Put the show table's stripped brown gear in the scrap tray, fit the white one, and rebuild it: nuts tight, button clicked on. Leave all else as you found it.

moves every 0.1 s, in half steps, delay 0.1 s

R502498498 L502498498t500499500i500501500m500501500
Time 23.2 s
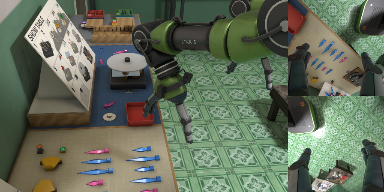C534 R591628466500600500432500573126t500425646i512574647m488574647e639542423 L518628401500600500568500427126t500575645i512426647m488426647e560539354

R489490504503492505500 L499492512511502498500t500491500i500509500m500509500
R471480510508480512500 L493486531525506498500t500488500i500512500m500512500
R454470514512470517500 L489480549538510496500t500489500i500511500m500511500
R447466515514464520500 L487476557546514496500t500489500i500511500m500511500
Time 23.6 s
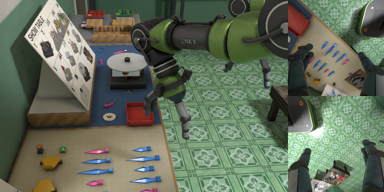C534 R589627467496600502427496569126t500425646i512574647m488574647e639542423 L517627404501600508567505426112t500565646i512436647m488436647e560540353

R448462511514460520500 L489474557548516497500t500489500i500511500m500511500
R454460506512458517500 L491472555550516497500t500489500i500511500m500511500
R459460499511456515500 L495472550548516499500t500489500i500511500m500511500
R463460493510456510500 L500472545548516499500t500489500i500511500m500511500
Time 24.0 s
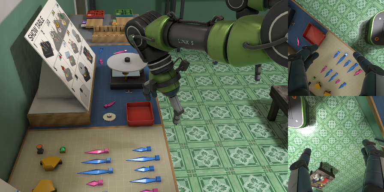C534 R580621469485599507415483550126t500425646i512574647m488574647e639543420 L515623415505594534560524424086t500552646i512449647m488449647e560542350

R468462489508456508500 L503474540548516499500t500489500i500511500m500511500
R473462486508454508500 L507474534549516501500t500489500i500511500m500511500
R475464482509454506500 L510474527549516501500t500489500i500512500m500512500
R480464479509454504500 L515474522549518503500t500488500i500512500m500512500
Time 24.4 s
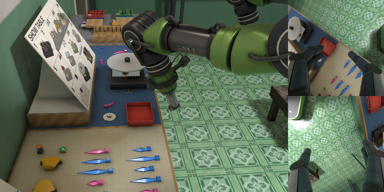C534 R574614468477597507406476525126t500425646i512574647m488574647e639544417 L515619422510581557554544428060t500539646i512462647m488462647e562545346

R485466476510454502500 L521476515548518505500t500488500i500512500m500512500
R492466473508454502500 L525478508548518505500t500487500i500513500m500513500
R494468472508454500500 L529480500548516507500t500488500i500513500m500513500
R501470469507454497500 L535482492548516507500t500490497i500508498m500508498
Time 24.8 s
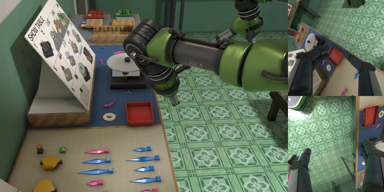C534 R571609464474596505403474498126t500425646i512574647m488574647e640547413 L518615425516563576545564438030t500524646i512477647m488477647e566549339

R505472468507454495500 L541486483547514509500t500496499i500504499m500504499
R510472465508456494500 L546488478549514509500t500492497i500507498m500507498
R516474465506456491500 L554490469549514511500t500484494i500513496m500513496
R521476464507456489500 L560492460548512513500t500497499i500503499m500503499
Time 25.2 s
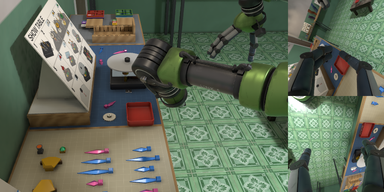C534 R571604459476597503407477472126t500425646i512574647m488574647e643549408 L525612423521541589537581454012t500514644i512485645m488485645e573554331

R527478463505456487500 L566494452548510515500t500506503i500496502m500496502
R531480462506456485500 L573496443548506515500
R538482461506456483500 L583498435547504517500
R544482461504458481500 L588500428547502519500
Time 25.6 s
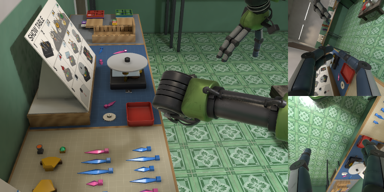C534 R575601452483599501416486448126t500425646i512574647m488574647e646552403 L536611415524517596528593476014t500516645i512485646m488485646e585558321

R551482458503460478500 L596502419544498522500t500501500
R559482456502462474500t500501500i500499500m500499500 L602502413544492524500
R551486465501470478500t500509500i500491500m500491500 L607502408541488528500
R534492479t500512500i500488500m500488500 L610502406536484529500
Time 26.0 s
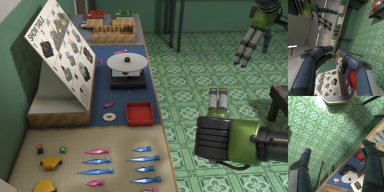C534 R583598446494600500427495431126t500425646i512573647m488573647e651555399 L549610404522498597518598498016t500517645i512484647m488484647e602560309

R514496491t500511500i500489500m500489500 L589500424528486523500
Rt500511499i500490499m500490499 L553500455517490514500
Rt500511500i500489500m500489500
Rt500511500i500489500m500489500 L505500495
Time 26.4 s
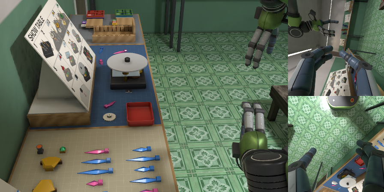C534 R587597443500600500433500426099t500441646i512557647m488557647e653555397 L565610390516483597503599517016t500517645i512484647m488484647e620557300

Rt500512500i500488500m500488500
Rt500511500i500489500m500489500
Rt500511500i500489500m500489500
R505498497500498500500t500512500i500488500m500488500
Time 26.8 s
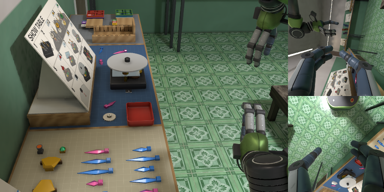C534 R587597444500600500433500426071t500455646i512544647m488544647e653555397 L564611390515482597503598518016t500517645i512484647m488484647e621557299

R505498497t500512500i500488500m500488500 L505496497
R505498497t500504500i500497500m500497500 L505496497
R505498497t500509498i500493499m500493499
Rt500503500i500497500m500497500
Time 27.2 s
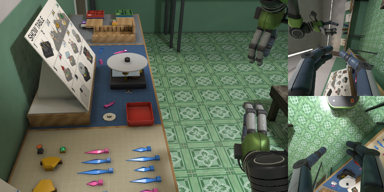C534 R587597443500600500433500425050t500466646i512534647m488534647e654556397 L565610390515482597503598518016t500517645i512484647m488484647e621557299

Rt500508498i500494499m500494499
Rt500519494i500484496m500484496
Rt500503500i500498500m500498500
Rt500495502 L502500498
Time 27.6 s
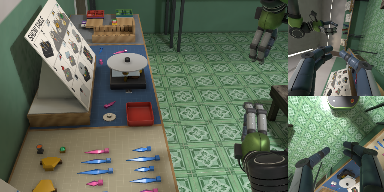C534 R587597443500600500433500425025t500480642i512523645m488523645e654556397 L565610390515482597503598518016t500517645i512484647m488484647e621557299

R502506500e500508500 L502506498e500508500
R502516500e500518500 L502518500e500518500
R502524500e500526500 L502524500e500526500
R502520498e500522500 L502520500e500522500
